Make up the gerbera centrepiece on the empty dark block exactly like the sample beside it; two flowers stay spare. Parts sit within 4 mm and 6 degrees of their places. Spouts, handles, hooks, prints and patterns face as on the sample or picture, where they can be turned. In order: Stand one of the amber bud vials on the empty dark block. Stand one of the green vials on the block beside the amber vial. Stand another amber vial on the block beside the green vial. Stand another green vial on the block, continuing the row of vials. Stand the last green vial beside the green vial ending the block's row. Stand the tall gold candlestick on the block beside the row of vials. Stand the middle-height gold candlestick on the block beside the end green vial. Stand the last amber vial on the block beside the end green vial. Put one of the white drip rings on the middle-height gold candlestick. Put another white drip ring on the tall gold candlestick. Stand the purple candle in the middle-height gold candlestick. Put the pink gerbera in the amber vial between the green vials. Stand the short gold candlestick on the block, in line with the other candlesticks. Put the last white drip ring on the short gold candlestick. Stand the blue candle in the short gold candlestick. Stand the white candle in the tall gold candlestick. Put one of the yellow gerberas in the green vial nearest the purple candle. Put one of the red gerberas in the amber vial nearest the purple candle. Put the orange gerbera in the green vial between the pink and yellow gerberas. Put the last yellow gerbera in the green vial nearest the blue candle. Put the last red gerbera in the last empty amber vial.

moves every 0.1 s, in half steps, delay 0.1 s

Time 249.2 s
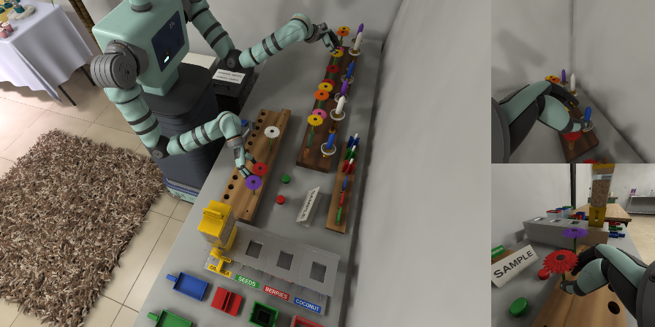C557 R499703372566570475465500406016t513524604i517553605m504553605e407694400 L581662489565570470459500409028t512481605i518440606m503440605e478669491

R512510497t500504500i500495500m500495500
Rt500504500i500494500m500495500
R500500500t500504500i500494500m500495500
Rt500504500i500494500m500495500
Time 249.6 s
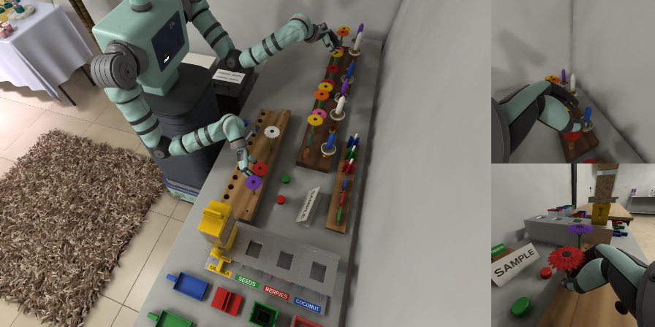C557 R500705372566571475465500406007t513528604i517547606m504547605e408693399 L581662489565570470459500409028t512481605i518440606m503440605e478669491

Rt500505500i500494500m500495500
Rt500505500i500498499m500499499
Rt500501500i500497499m500499499
Rt500505498i500495498m500498499
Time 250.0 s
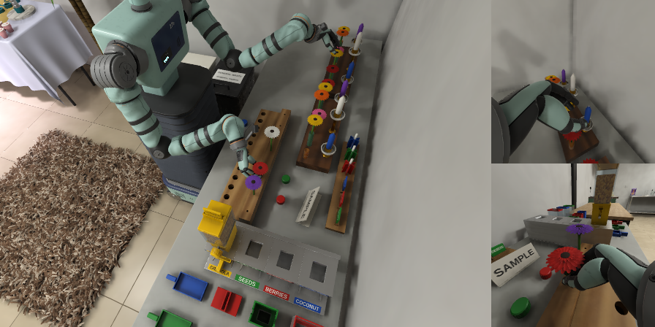C557 R500705372566570475465500406002t513530605i518544606m504545605e407693399 L581662489565570470459500409028t512481605i518440606m503440605e478669491

R499494503
R500482504
R500468504
R500458504e514496498
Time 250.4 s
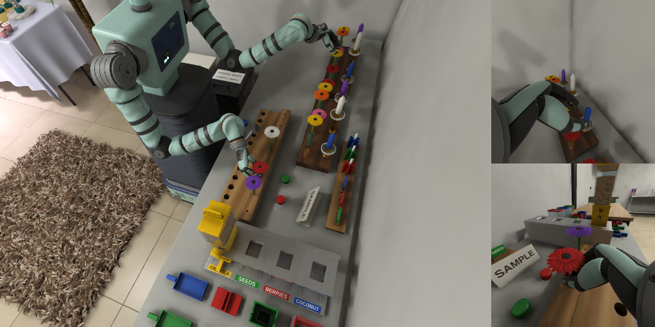C557 R500701372566571476465500406000t512530605i518543606m504544605e408693400 L581662489565570470459500409028t512481605i518440606m503440605e478669491

R499452503
R498444501
R502432504t502505499i500499500
R516420511498498501500e552488514
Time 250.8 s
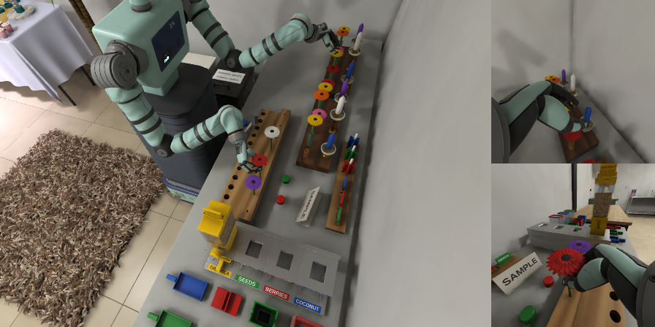C557 R500690372567571476465500406000t512530605i518541605m504544605e413693402 L581662489565570470459500409028t512481605i518440606m503440605e478669491

R535414520498496501500e570478515
R556422534501494502500t501506498e585468520
R574436544501492502500
R583450549499492503500
